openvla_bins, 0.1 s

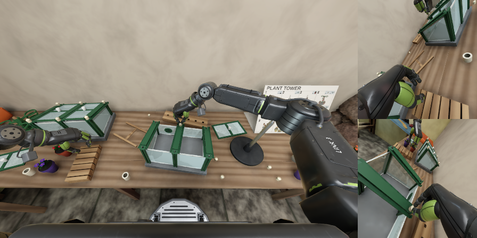R 9 13 628, -1 66 75, -99 -13 10, 0, tips 15 38 125, 17 55 126, 6 44 74, -10 40 66, -21 39 60. L -450 132 558, 0 66 75, -65 57 -50, 29, tips 15 -25 124, 24 -69 126, 6 -69 125, -10 -40 66, -21 -39 60. Base. Head 0 49. Camera 650, 0 -66 -75

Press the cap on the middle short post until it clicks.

128 130 130 128 128 128 1 128 128 128 128 128 128 128 128 128 128 128 128 128 128 128 128 128 128 128 128 128 76 128 128 128 128 128 128 128 128 128 128 128 128 128 128 128 128 128 128 128 128
